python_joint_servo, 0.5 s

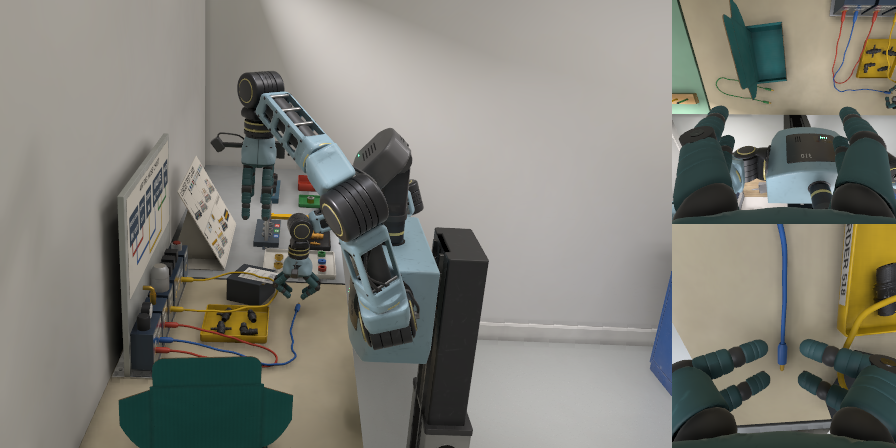R joints 83 121 -103 130 81 -73 15, 242 -465 54, 0 1 -100, 100 -10 0, 27, tips 19 -21 109, 19 22 109, -19 21 109, -19 -22 110. L joints 164 21 -116 74 -26 115 -38, 331 107 545, 0 0 -100, 0 -100 0, 112, tips 19 66 131, 19 -66 131, -19 -66 131, -19 66 131. Torso joints 753. Base. Camera 256 1503 1032, -5 -93 -35, -100 3 6
right.servo_j([1.445, 2.118, -1.801, 2.264, 1.407, -1.267, 0.258])
right.gripper.move(0.027)
right.move_thumb(0.019, -0.021, 0.109)
right.move_index(0.019, 0.022, 0.109)
right.move_middle(-0.019, 0.021, 0.109)
right.move_ring(-0.019, -0.022, 0.110)
left.servo_j([2.854, 0.361, -2.018, 1.285, -0.459, 2.013, -0.665])
left.gripper.move(0.112)
left.move_thumb(0.019, 0.066, 0.131)
left.move_index(0.019, -0.066, 0.131)
left.move_middle(-0.019, -0.066, 0.131)
left.move_ring(-0.019, 0.066, 0.131)
torso.move(0.753)
base.move(0.000, 0.000, 0.000)

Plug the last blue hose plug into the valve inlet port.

right.servo_j([1.421, 2.107, -1.853, 2.241, 1.367, -1.199, 0.290])
right.gripper.move(0.026)
right.move_middle(-0.019, 0.022, 0.109)
right.move_ring(-0.019, -0.022, 0.109)
left.servo_j([2.855, 0.363, -2.017, 1.286, -0.460, 2.013, -0.665])
